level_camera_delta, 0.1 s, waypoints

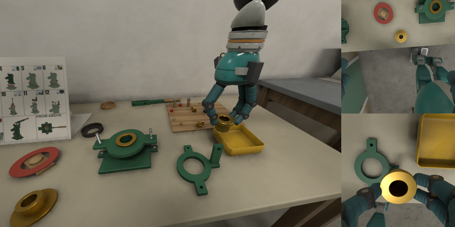R 132 159 253, 0 100 1, 97 0 24, 38, tips 0 -28 145, 12 28 147, -12 27 147. L -303 -143 120, 0 100 1, 100 0 1, 126, tips 0 75 145, 12 -74 147, -12 -74 147. Base. Head 0 30. Camera 309, 0 50 87, 100 0 0

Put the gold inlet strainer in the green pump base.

R500499500500500500486t500515495i500487497m500489497 L500500498 B507533514 E501500
